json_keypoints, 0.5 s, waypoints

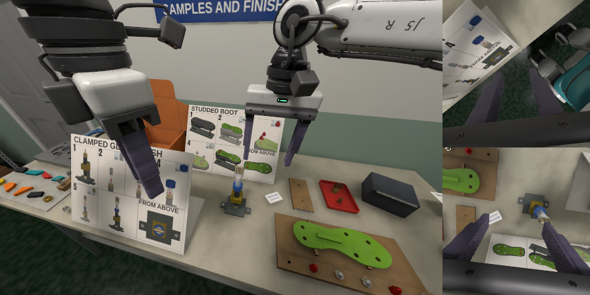R 454 -67 269, 0 0 -100, 12 99 0, 90. L 305 154 321, 0 0 -100, -61 -80 0, 44. Base. Camera 156 11 511, 80 10 -60, 13 -99 0
{"right": {"points": [453.9, -67.5, 389.4, 447.6, -121.6, 269.2, 460.7, -12.5, 269.6]}, "left": {"points": [305.7, 154.4, 441.2, 286.0, 128.8, 321.3, 324.8, 179.6, 321.1]}, "base": [0.0, 0.0, 0.000]}

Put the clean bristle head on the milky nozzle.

{"right": {"points": [438.7, -133.1, 413.2, 431.6, -187.8, 293.3, 444.7, -78.6, 293.1]}, "left": {"points": [305.8, 154.3, 441.6, 286.1, 128.8, 321.6, 324.8, 179.7, 321.5]}, "base": [-0.1, 0.0, 0.000]}
